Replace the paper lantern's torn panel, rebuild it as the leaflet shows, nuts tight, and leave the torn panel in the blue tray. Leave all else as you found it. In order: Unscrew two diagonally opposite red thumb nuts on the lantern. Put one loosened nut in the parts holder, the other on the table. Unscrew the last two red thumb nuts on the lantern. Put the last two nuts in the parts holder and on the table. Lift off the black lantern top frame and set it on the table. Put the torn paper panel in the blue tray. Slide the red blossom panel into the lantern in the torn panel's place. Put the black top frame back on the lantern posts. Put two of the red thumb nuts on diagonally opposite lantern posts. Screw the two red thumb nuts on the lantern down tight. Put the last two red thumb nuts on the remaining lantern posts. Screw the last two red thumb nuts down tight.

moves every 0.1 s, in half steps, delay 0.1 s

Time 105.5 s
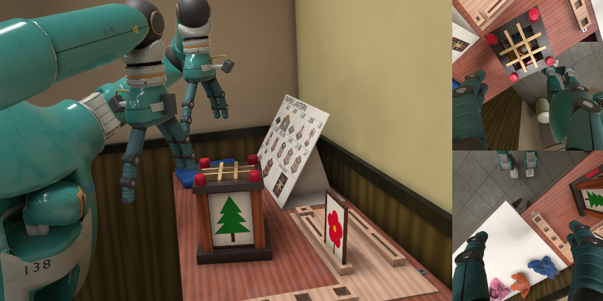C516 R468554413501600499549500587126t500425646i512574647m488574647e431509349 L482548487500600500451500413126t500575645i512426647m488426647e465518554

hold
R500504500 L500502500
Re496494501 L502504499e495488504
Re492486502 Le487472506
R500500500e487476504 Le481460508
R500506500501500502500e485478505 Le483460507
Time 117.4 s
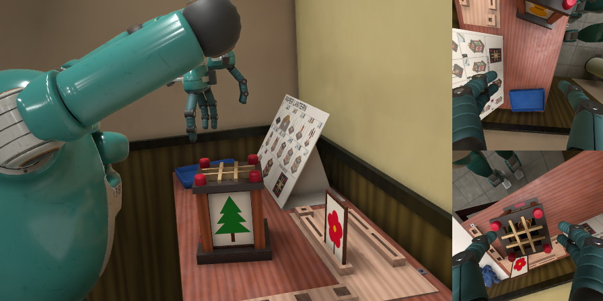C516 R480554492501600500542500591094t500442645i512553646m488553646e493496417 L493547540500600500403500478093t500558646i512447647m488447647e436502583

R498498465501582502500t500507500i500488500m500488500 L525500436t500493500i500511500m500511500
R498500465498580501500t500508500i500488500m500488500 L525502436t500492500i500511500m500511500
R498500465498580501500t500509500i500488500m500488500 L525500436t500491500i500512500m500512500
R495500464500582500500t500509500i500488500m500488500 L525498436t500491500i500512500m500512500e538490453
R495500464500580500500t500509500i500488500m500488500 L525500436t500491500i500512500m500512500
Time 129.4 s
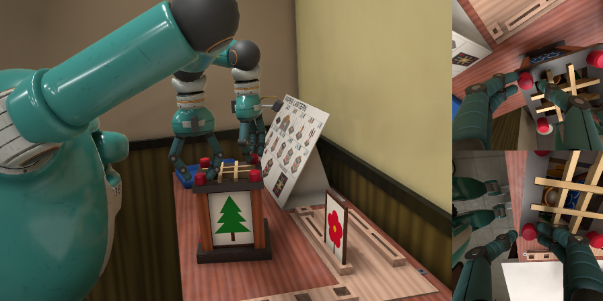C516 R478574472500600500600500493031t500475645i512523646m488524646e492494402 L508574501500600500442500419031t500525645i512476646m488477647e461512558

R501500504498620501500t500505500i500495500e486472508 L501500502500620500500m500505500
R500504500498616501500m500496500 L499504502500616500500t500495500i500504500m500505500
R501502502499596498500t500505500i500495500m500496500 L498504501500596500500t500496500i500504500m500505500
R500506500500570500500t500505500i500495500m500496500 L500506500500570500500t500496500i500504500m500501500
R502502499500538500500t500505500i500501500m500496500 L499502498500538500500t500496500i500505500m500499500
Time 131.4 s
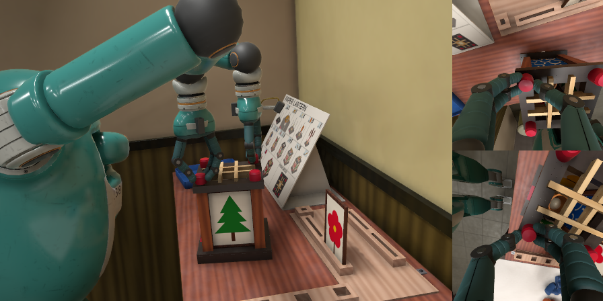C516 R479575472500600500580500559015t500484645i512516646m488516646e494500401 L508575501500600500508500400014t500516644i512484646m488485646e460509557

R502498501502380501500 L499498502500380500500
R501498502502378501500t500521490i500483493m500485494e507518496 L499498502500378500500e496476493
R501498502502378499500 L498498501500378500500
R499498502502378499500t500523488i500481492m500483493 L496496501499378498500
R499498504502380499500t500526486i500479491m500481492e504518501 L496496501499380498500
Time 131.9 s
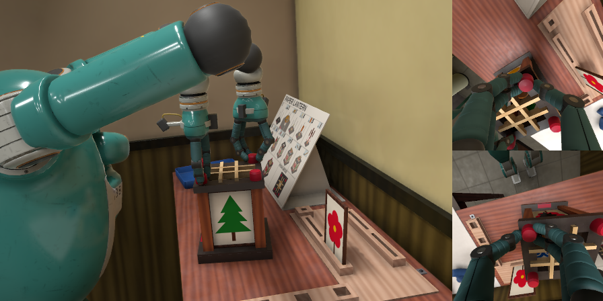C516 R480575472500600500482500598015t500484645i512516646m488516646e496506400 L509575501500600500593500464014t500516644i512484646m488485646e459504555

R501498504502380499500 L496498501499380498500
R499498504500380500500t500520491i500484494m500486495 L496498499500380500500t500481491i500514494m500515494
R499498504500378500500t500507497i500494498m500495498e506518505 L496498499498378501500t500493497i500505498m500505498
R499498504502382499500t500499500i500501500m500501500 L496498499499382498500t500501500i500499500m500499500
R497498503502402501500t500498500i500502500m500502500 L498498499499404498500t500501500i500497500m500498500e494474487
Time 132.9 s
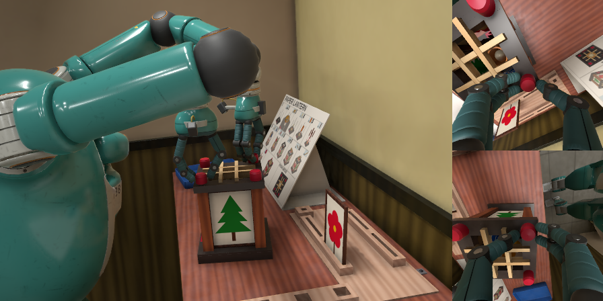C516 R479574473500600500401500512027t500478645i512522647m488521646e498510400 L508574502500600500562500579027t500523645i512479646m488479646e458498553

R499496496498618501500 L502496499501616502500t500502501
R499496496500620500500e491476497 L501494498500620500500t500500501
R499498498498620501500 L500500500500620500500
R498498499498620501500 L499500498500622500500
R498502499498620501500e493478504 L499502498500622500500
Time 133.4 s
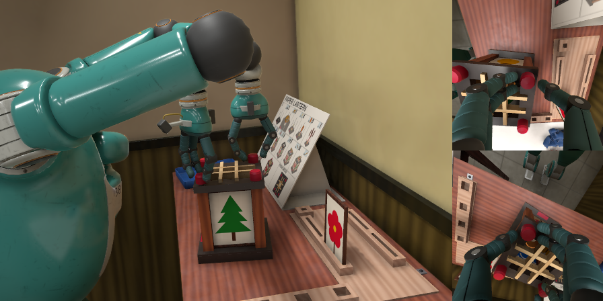C516 R479573472500600500464500593031t500475645i512523647m488524647e496505400 L508574501500600500598500482031t500525646i512476647m488477647e459504556

R498500499498622501500 L499500498500622500500
R498500501498622501500 L498500499500620500500e503512503
R498500501498620499500 L498500499500620500500
R498500501498620499500e489472505 L498498499500620500500
R497500503500622500500 L498500501501620502500
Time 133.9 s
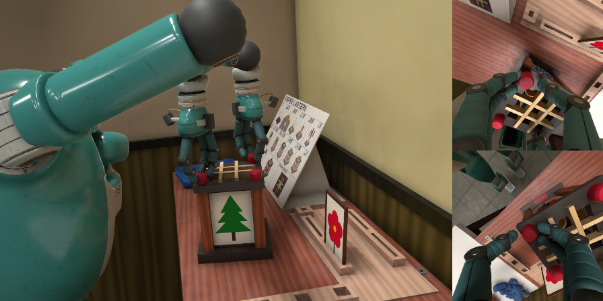C516 R479573472500600499568500573031t500475645i512523647m488524647e494499401 L508574501500600500527500404031t500524646i512476647m488477647e460508557

R499498502500622500500 L498500499500622500500
R501500502498622501500e490474507 L498502501500622500500
R501500502498622501500 L499500502500622500500
R501502502498620499500t500503501i500495500m500495500 L499500502500620500500t500495500i500505500m500505500
R501502502498620499500t500504501m500494500e486474510 L500502500500620500500i500506500m500506500e501510502
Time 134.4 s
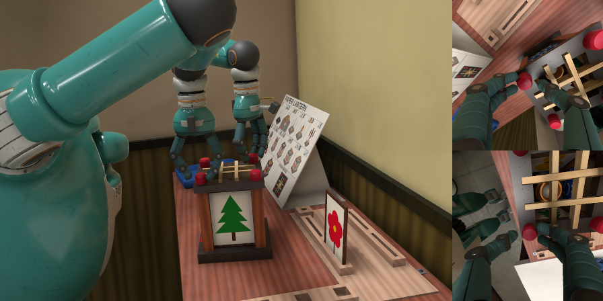C516 R479573473500600500596500471031t500475645i512523647m488523647e491492403 L507574501500600500425500434031t500524646i512476647m488477647e460513559

R501502502498616501500t500505500i500495500 L498504501501616502500t500495500m500506500
R500504500500596500500t500506500i500499500m500494500 L500504500500596500500t500495500i500506500m500501500
R500506500500570500500t500506500m500499500 L499506498500570500500t500495500i500501500
R500502500500538500500t500506500i500501500 L498504499500540500500t500495500
R500500500500514500500t500505498i500495498m500495498 Lt500495498i500505498m500506498
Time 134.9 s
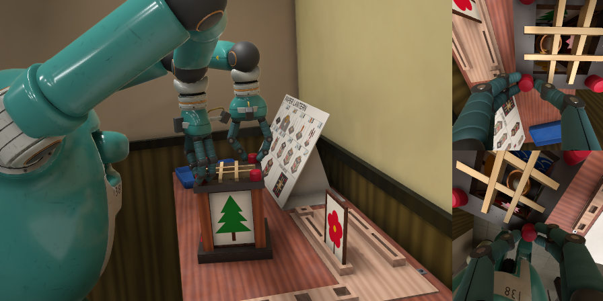C516 R479574473500600500541500409019t500483646i512519647m488518647e489488405 L507575502500600500401500512019t500517646i512482647m488481647e460515559

Rt500514493i500486495m500486495 Lt500486493i500515494m500515495
Rt500523487i500478491m500479491 Lt500477487i500523490m500523491
Rt500526486i500477491m500478491 L499500496t500474486i500523490m500524490
Rt500524487i500480492m500482492 Li500521491
R498496499t500518491i500485495m500487495 Lm500522491
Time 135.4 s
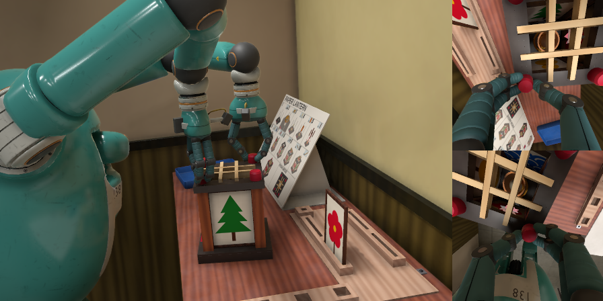C516 R479575473500600500539500408014t500485645i512517646m488514646e489488405 L508575502501600500401501515014t500515645i512485646m488483646e461516559

R498494499
Rt500520491i500484494m500486495
Rt500523488i500481492m500483493
Rt500525487i500479491m500481492
Rt500526486i500478491m500480492
R498496501500486500500e498496501 L499498498501486502500
R498496499502462499500 L499498498501462502500
R498496499502434499500t500524487i500480492m500483492 L499498498500434500500t500477488i500518493m500520492
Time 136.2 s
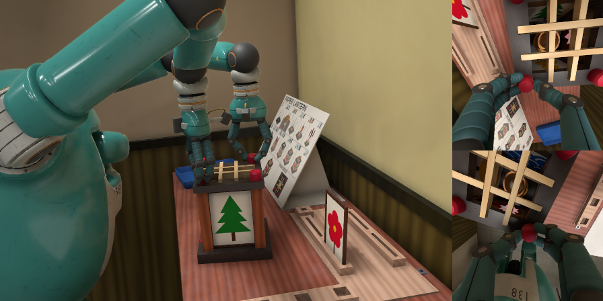C516 R479575473500600499546499411013t500485645i512517646m488514646e489488405 L507575502500600500400500507014t500515645i512485646m488483646e461515559

R497498497502404501500t500525487m500482492 L501498498500404500500t500479489i500516494m500518493e499484496
R497498497502386501500t500526486i500478491m500481492e511522488 L502498499500386500500t500482491i500513495m500515494
R497498497502380501500t500524488i500480492m500483493 L502498499500380500500
R499498498500378500500t500525487i500479491m500482492 L502498499500378500500t500479490i500516494m500517494
R499498498500380500500t500526486m500481492 L502498501499378498500t500481491i500513495m500515495
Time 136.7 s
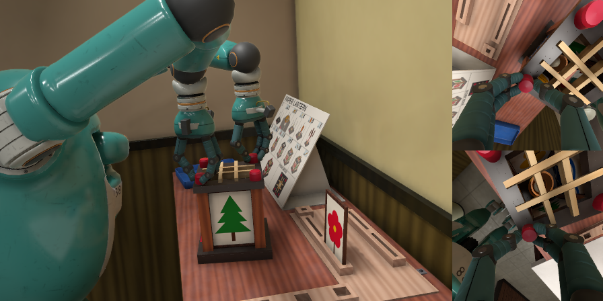C516 R479575472500600500599500485013t500485645i512517646m488514646e492495402 L508575501500600500436500423014t500516645i512485646m488483646e461512558

R499496498502380501500t500524487i500480491m500483492e509522489 L502498501499380498500t500480490i500514494m500516494
R501496498502378501500t500520490i500484493m500486494 L503498503500380500500e496480495
R501498498501378502500t500522488i500481492m500484493 L503498503500380500500t500481491i500514495m500515494
R502498499500380500500t500521489i500482493 L501498504499378498500t500479489i500515494m500517493
R502498499500378500500t500522489i500481492e507520496 L501498504499378498500t500476487i500517493m500519492
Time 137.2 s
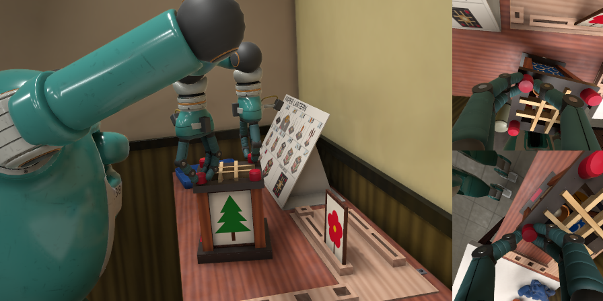C516 R479575472500600500557500582014t500485645i512517646m488515646e495501400 L509575501500600500540501408014t500516645i512485646m488483646e460508557

R500496500501378502500t500521490i500482493m500484494 L501498504499378498500t500474486i500519492m500521491
R501498502501380502500t500518491i500484494m500487495 L499498504500378500500
R501498502500380500500t500521490i500482493m500484494e506518500 L499498504500380500500e494476495
R501498502502378499500t500524488i500480492m500482493 L497498503499380498500
R499496502502378499500t500526486i500478491m500480492 L497496503499378498500
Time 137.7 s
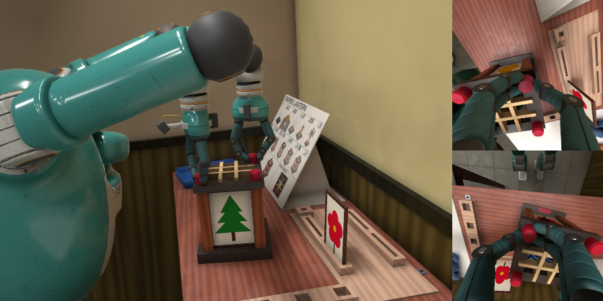C516 R480575472500600500452500588014t500485645i512517646m488514646e497507399 L509575502499600500600501496014t500515645i512485646m488484646e459502555

R499496502500380500500t500514494i500489496m500490496e505514503 L497496503500380500500t500486494i500510496m500511496
R499496502500378500500t500499500i500501500m500501500 L497498503502380499500t500499500i500501500m500501500
R497496503500392500500t500498500i500502500m500502500 L496498501501394498500t500501500i500499500m500499500
R497498503502416499500t500498500i500503500m500503500 L496498501499416498500t500502500i500498500m500498500
R498498501t500498500i500504500m500504500 L496498501500460500500t500503500i500497500m500497500
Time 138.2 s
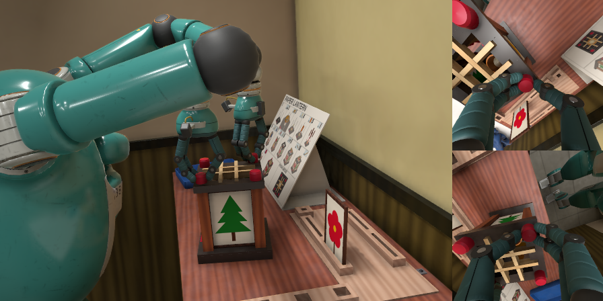C516 R480574473500600500400500502019t500481646i512518647m488516647e498512400 L508575502500600500554500584018t500518646i512484646m488482646e457498554

R500498500500514500500t500495500i500506500m500508500e498490499 L500498500500514500500t500506500i500493500m500495500e499496496
R499496498498562501500t500494499i500504500m500506500 L501498498500560500500t500506500i500493500m500494500
R499494498498596499500i500502500 L501496498500596500500i500495500
R499496496498614501500t500498500e493478498 L501498498501616502500i500498500m500499500
R499494496498620501500 L503494497501620502500m500501500
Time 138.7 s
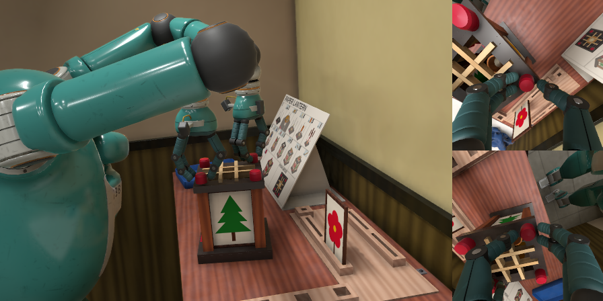C516 R479573472500600500409500541031t500475645i512523647m488523647e497508400 L508574502500600500583500556031t500524645i512477646m488475646e458500554

R499496496498622501500 L501496496500620500500
R498498499498622501500e494476500 L499500496500620500500
R496498501500620500500 L499500498500620500500
R498500499498620499500 L499500498500620500500
R498500499498622499500e490474503 L499498498500622500500e501512504
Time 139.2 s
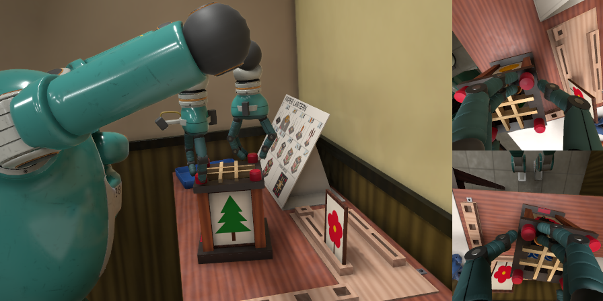C516 R479573472500600500497500600031t500475645i512523647m488523647e495502400 L508574502500600500587500451031t500525645i512477646m488476646e460506556

R498500501498620501500 L498500499500620500500
R499498502500620500500 L498498499500622500500
R499500502498622501500e491476505 L498502501501622502500
R498500501498622501500 L498500501501622502500
R498500501498622501500 L498498499500620500500
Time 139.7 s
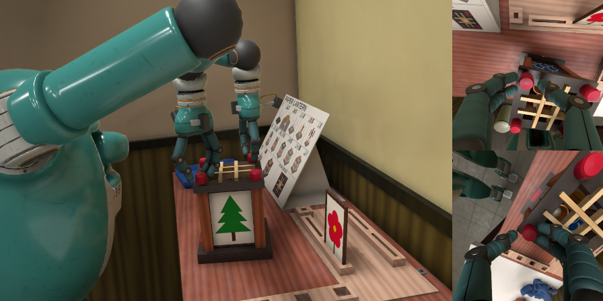C516 R479573472500600500589500546031t500475645i512523647m488523647e492496401 L508573501500600500493500400031t500525645i512477646m488476646e460510558

R500500500498620501500e487472506 L498500501500620500500
R501500504499620498500 L498500501500620500500
R501502504498620499500t500505500i500495500m500495500 L499502502500620500500t500495500i500505500m500504500e500510506
R501502502498620501500 L499502502500620500500
R500502500498608501500t500505500i500495500m500495500e486474508 L501504502501608502500t500495500m500504500
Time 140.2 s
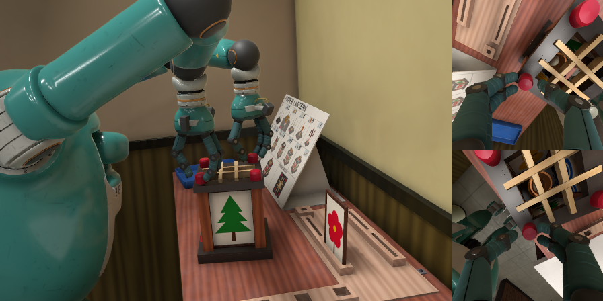C516 R479573473500600500581500441027t500477645i512522647m488521647e489489403 L507574502500600500408500462027t500522645i512479646m488478646e460514559

R500504500500584500500t500505500i500495500m500495500 L500504500501584502500t500495500i500505500m500504500
R500504500499554498500t500505500i500501500m500495500 L498504501500554500500t500495500i500505500m500504500
R500502500500524500500t500505500i500501500m500499500 L498502501500524500500t500498500i500505500m500504500
Rt500506498i500495499m500496499 Lt500495498i500504499m500503499
Rt500515493i500485495m500487495 Lt500485493i500512495m500512496
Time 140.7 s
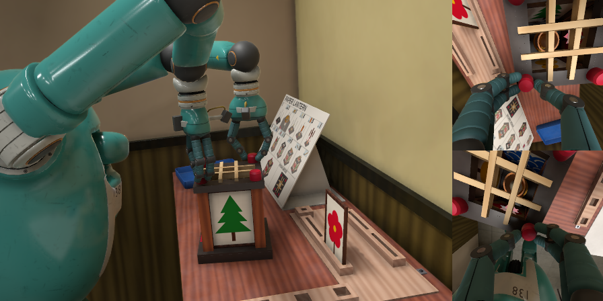C516 R479574473500600500538500408019t500483646i512520647m488518647e488486405 L507574502500600500401500515019t500518646i512483647m488481647e461516559

Rt500524487i500477491m500479491 L500500500t500475487i500520491m500519492
R498500499500486500500t500520490i500482493m500483493 L500500500500486500500t500474486i500521490m500521491
R498500499500462500500t500518491i500484494m500486494 L500498500500462500500t500479490i500517493m500518493
R498498499500432500500 L499498498500432500500t500482492i500514495m500515495
R496498499500404500500t500520490i500481493m500485494e510518493 L499498498500404500500e498484499
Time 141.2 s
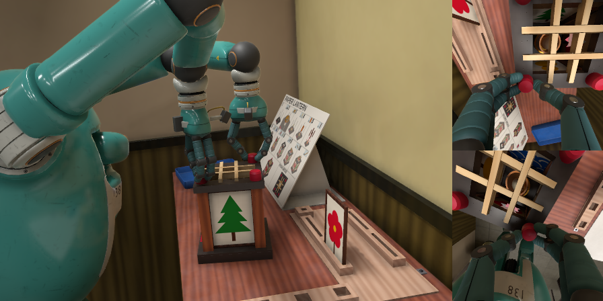C516 R479574473500600500555500417016t500484645i512518646m488515646e489488404 L507575502500600500400500496015t500516645i512484646m488483646e461515559

R498498499502386499500t500518492i500484494m500487495 L499498498499386498500
R497498497502380499500t500519491i500482493m500486494 L502498499499380498500
R497498497502380499500t500521490i500480492m500483493e512526490 L502496499500380500500m500516494
R499498498501378502500t500519491i500482493m500485494 L502496499500380500500t500479490i500517493m500518493
R499496498501380502500t500521490i500480492m500483493e508522493 L500496500500380500500t500476488i500519492m500520492
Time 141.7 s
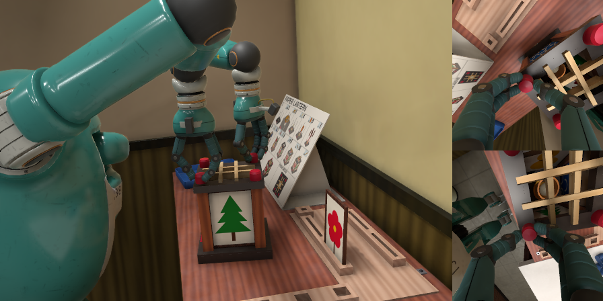C516 R479574472500600500600500507015t500484645i512518646m488515646e492495401 L508574501500600500454500411015t500516645i512484646m488482646e461511558

R499496498502380499500t500524488i500478491m500481492 L501496502500378500500t500474487i500520491m500522491
R500496500502380499500t500525487i500477490m500480491 L501496502499380498500
R502496499502380499500e509520495 L502498501499380498500e497478497
R502496501502378499500 L501496502499378498500
R502496501502378499500 L499496502500380500500
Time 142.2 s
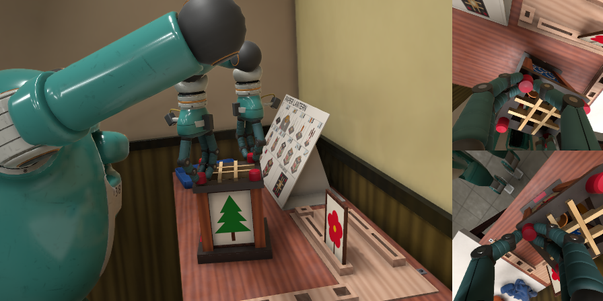C516 R479574472500600500538500593015t500484645i512518646m488515646e495502400 L509574501500600500560500420015t500516645i512485646m488483646e460507557

R501496502502380499500e506518498 L499496502500380500500
R501496502502380499500 L499496502499380498500
R501496502502378499500 L498496501499378498500
R501496504502378499500e505518503 L499496502500378500500e493474492
R501496504502378499500t500513495i500488496m500490496 L499496502500378500500t500486494i500510496m500511496
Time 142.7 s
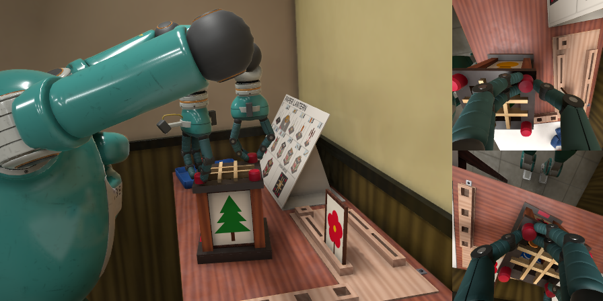C516 R480574472500600500434500575015t500484645i512518646m488515646e497507400 L508574502500600500598500518015t500516645i512485646m488483646e459502555

R499496502502378499500t500501500i500499500m500500501 L496494501499380498500t500501500i500501500m500501500
R499496502500394500500t500499500i500501500m500501500e503514503 L496496501499394498500t500501500i500499500m500499500
R499496502500416500500t500497500i500502500m500502500 L498496501500416500500t500502500i500498500m500498500
R500498500500460500500t500497499i500503499m500503499 Lt500503499i500496499m500497499
R499502498500514500500t500495500i500504499m500506499 L502502499500514500500t500505500i500494500m500495500
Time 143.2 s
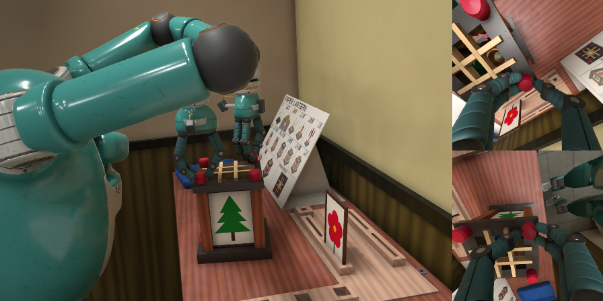C516 R480573473500600500400500492020t500481645i512520647m488517647e498511400 L508573502500600500545500589021t500519645i512482647m488480647e457497553

R501502498500562500500t500495500 L502502499500562500500t500505500i500494500
R499500496500596500500i500502500e495480497 L502500499501596502500m500498500
R497498497498614501500 L501498498501612502500i500498500
R497498497498622501500 L501498496500620500500
R498498499498622501500e492476500 L499498496500622500500
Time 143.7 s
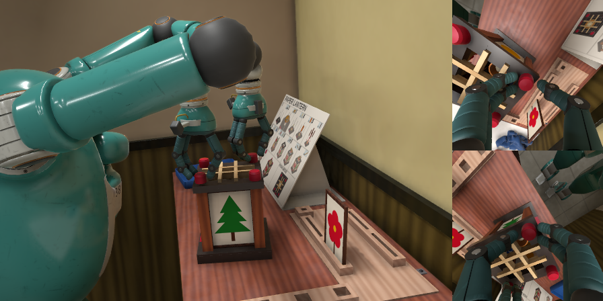C516 R479573472500600500421500561030t500476645i512524646m488523646e497507400 L508574502499600500593501537030t500524645i512476646m488477646e459502555

R498500499498620501500 L499500498500620500500
R498498501500620500500 L499500498500620500500
R498500499498622501500e492478502 L499502498500620500500e504514505
R498500499498622501500 L499500498500622500500
R498500501498620499500 L498498499500620500500
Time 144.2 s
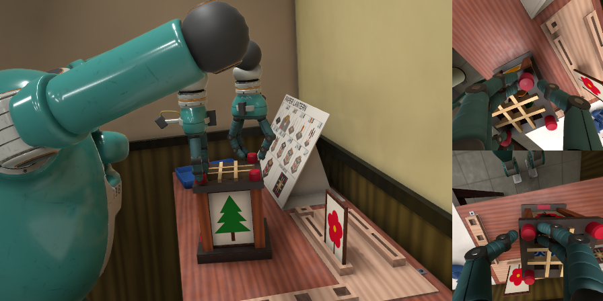C516 R479573472500600500520500598030t500476645i512524646m488523646e495501400 L508574501500600500574500433030t500524645i512476646m488477646e460507557

R498500501498622499500e491474505 L498498499500620500500
R499498502500622500500 L498500499500620500500
R499498502500622500500e488472503 L498500499500622500500
R499500502498620501500 L498500501500620500500
R501500502498620501500 L499500502500620500500e499510504
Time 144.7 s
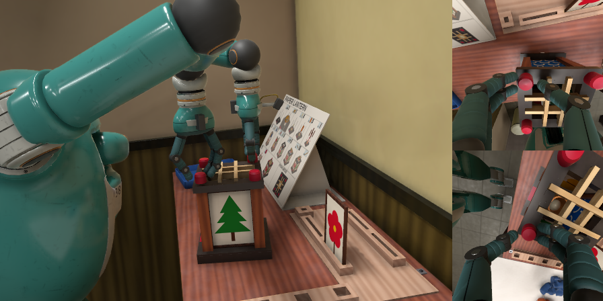C516 R478573472500600500597500524030t500476645i512524646m488523646e492494402 L508574501500600500472500404030t500524645i512476646m488477646e460512558

R501500502498622499500 L499500502500620500500
R501502502498622499500t500504500i500496500m500496500 L498500501500620500500t500496500i500504500m500504500
R501506502498622501500e486472510 L498506501501622502500
R502502501500608500500i500496500m500496500 L501504502501608502500t500496500i500504500m500504500
R500502500499584498500t500504500i500496500m500496500 L501504502500584500500t500496500i500504500m500504500
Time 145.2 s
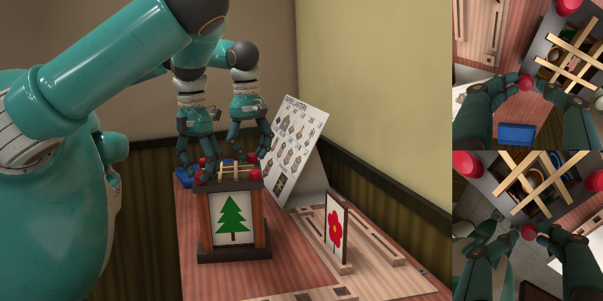C516 R479574473500600500565500424024t500479645i512521646m488520646e488487404 L507574502500600500402500482024t500521645i512479646m488480646e461515559

R500502500499554498500i500496500m500496500 L500500500500554500500t500496500i500504500m500504500
R500502500500524500500t500504500i500496500m500496500 L498500501500524500500t500496500i500504500m500504500
Rt500499500i500501500m500501500 Lt500501500i500505500m500499500
R500500500t500509496i500493497m500492497 L500500500500500500500t500499500i500501500m500501500
R500500500500500500500t500520491i500485494m500485494 Lt500489496i500508497m500509497
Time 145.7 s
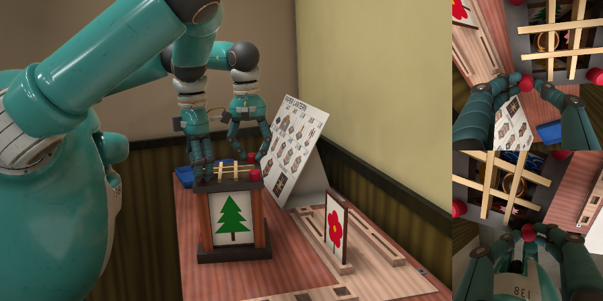C516 R479574473500600500537500407019t500482645i512518646m488518646e488486405 L507574502500600500401500514019t500519646i512483647m488481647e461516560

Rt500527486i500479491m500479491 Lt500480491i500513494m500516494
R500498500500488500500 L500500500500486500500t500486494i500510496m500512496
R498498499500464500500t500525487i500480492m500480492 L499500498500464500500t500484493i500512496m500513495e498490499
R498498499500432500500 L499498498500434500500t500482492i500513495m500515494
R498498499502404499500 L501498498500404500500
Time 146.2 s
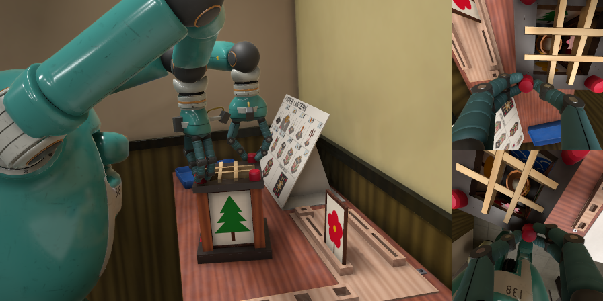C516 R479574473500600500560500420015t500484644i512516646m488515646e489488404 L507575502500600500401500488015t500516645i512484646m488483646e461515559

R499496498502386501500e511522488 L502498499500386500500i500514495m500516494
R499496498502380501500 L502496499500380500500
R499496498502380499500 L502496499499380498500
R499496498502382499500e510522493 L500496500500382500500t500479490i500516494m500517493
R499498498502380499500 L501496502500380500500t500476488i500518492m500519492e498478494
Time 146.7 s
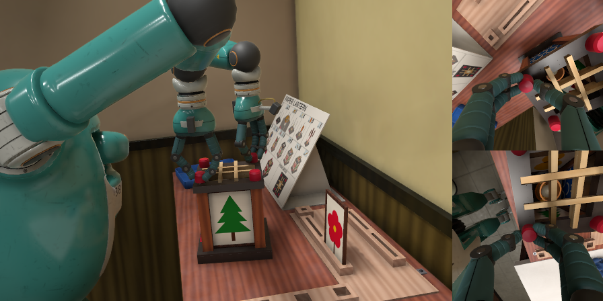C516 R479573472500600500599500515015t500484644i512516646m488516646e492494402 L508574501500600500464500407014t500516645i512485646m488484646e460512558

R500500500500380500500 L501496502500380500500t500474486i500520491m500521491
R500498500502380499500 L501496502502380499500
R502500499501380502500e510524493 L501502502500378500500
R502500501501380502500 L499500502500380500500t500475487
R501500502502380499500 L499498502500382500500
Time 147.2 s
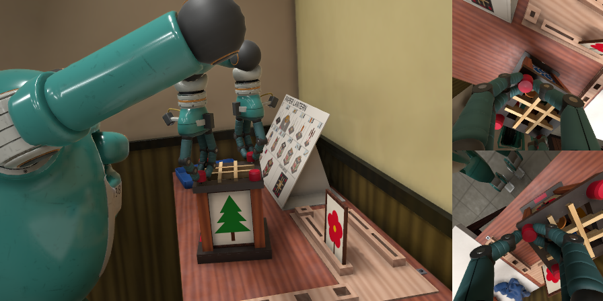C516 R479573472500600500531500595014t500484644i512516646m488516646e495501400 L508574502500600500567500426013t500515644i512485646m488484646e460507557

R501500502502380499500e508520498 L499500502500380500500e496478493
R502500501502380499500 L498500501500380500500
R501500502500380500500 L498498501500380500500
R501500502500380500500e507518502 L498500501500380500500
R501498502502380499500 L498500499500380500500
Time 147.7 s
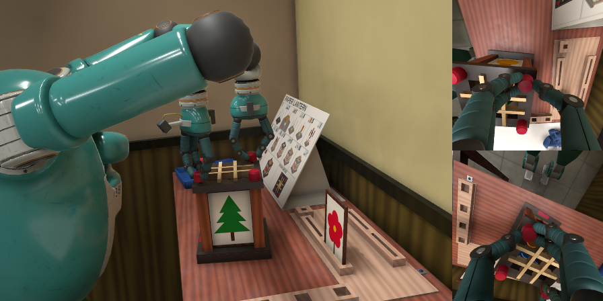C516 R479573473500600500429500570014t500484644i512516646m488516646e497507400 L508574502500600500596500527013t500515644i512485646m488484646e458502556

R501498502502380499500 L498498499500382500500
R499500502502380499500e505518503 L498498499500382500500e494472487
R499500502502380499500 L498498499500380500500
R499498502502380499500 L497498497499378498500
R501498502500380500500e503514503 L499498498499380498500
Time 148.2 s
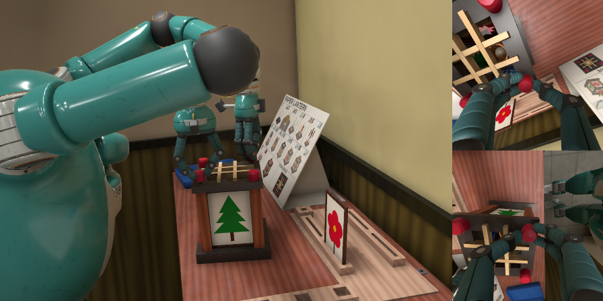C516 R479573473500600500405500468014t500484644i512516646m488516646e498512400 L507574502500600500519500598013t500515644i512485646m488484646e457496553

R500496500500394500500 L499494498500394500500
R498494501502418499500 L499492498500418500500
R500496500502446499500 L499496498500446500500
R500498500500476500500
hold
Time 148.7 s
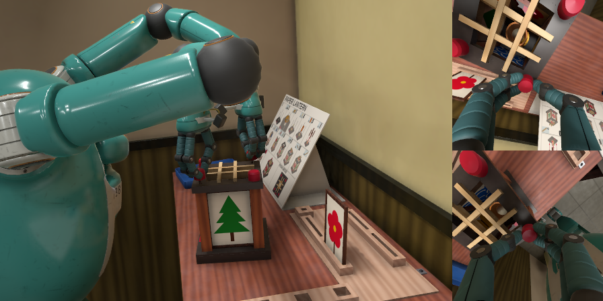C516 R479572473500600500444500417014t500484644i512516646m488516646e499515401 L507573502500600500456500590013t500515644i512485646m488484646e456491550

L500500500500500500500
hold
hold
Rt500523489i500480491m500479491
hold
hold
R502502501
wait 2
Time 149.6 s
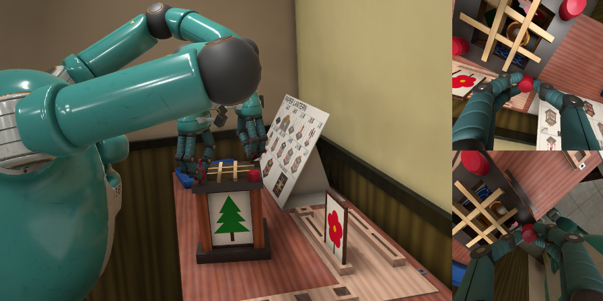C516 R479572473500600500444500417014t500484644i512516646m488516646e499515401 L507573502500600500456500590013t500515644i512485646m488484646e456492550

R500500500
R500498500500502500500 L500498500500502500500
R500490500500516500500 L500490500500514500500
R500480500500534500500 L501480502500532500500
R503476495500562500500e493472490 L500470508500560500500
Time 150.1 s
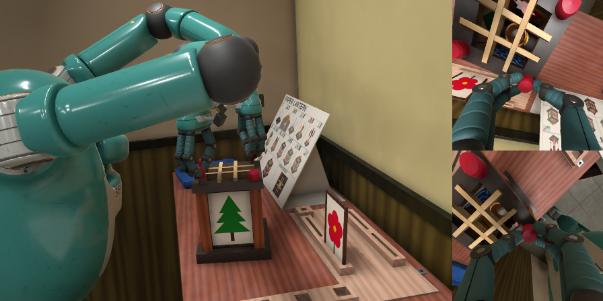C516 R479570473500600500434500425014t500484644i512516646m488515646e498513401 L507571502500600500467500594013t500515644i512485646m488484646e455491551

R504478486498590501500e490466482 L497470520501586502500
R507486469498604501500e488472466 L495482541501598502500
R512496448498610501500e484480446 L492498565500604500500
R517510432498612501500e480488427 L490520586500608500500
R518524422498612501500e475498418 L489542595501608502500t500476488m500522490
